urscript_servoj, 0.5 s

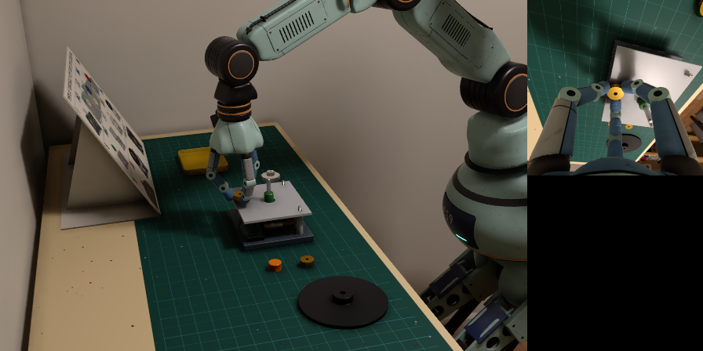R joints -14 33 70 -3 68 -148, 561 139 76, -1 0 -100, -95 30 1, 19, tips 0 -17 146, 16 9 147, -15 9 146. Torso joints 187. Base. Camera 779 1306 621, -20 -90 -40, -97 23 -3
servoj([-0.2423, 0.5762, 1.2177, -0.0492, 1.1785, -2.5811])
rq_move(220)
set_thumb([0.000, -0.017, 0.146])
set_index([0.016, 0.009, 0.147])
set_middle([-0.015, 0.009, 0.146])
set_torso([0.187])
set_base([0.000, 0.000, 0.0000])

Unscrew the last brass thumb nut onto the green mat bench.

servoj([-0.2421, 0.5764, 1.2178, -0.0487, 1.1793, -2.8973])
rq_move(203)
set_thumb([0.000, -0.022, 0.146])
set_index([0.020, 0.012, 0.146])
set_middle([-0.019, 0.012, 0.146])
set_base([0.000, 0.000, -0.0001])
